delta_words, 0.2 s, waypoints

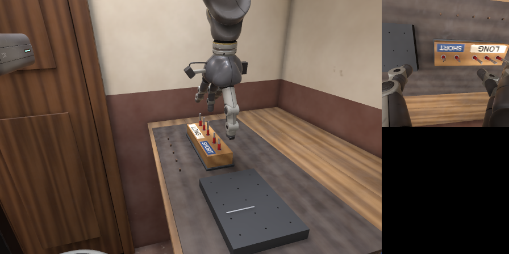R 75 229 599, -3 99 11, -25 -12 96, 136, tips 0 -81 177, 30 120 161, 0 78 179, -30 124 158. Camera 397, -1 40 92, 100 3 0

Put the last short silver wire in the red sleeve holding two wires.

R left 1 down 1 near 18 tipnear 1 close 15t500507499i500505495m500489499r500501500
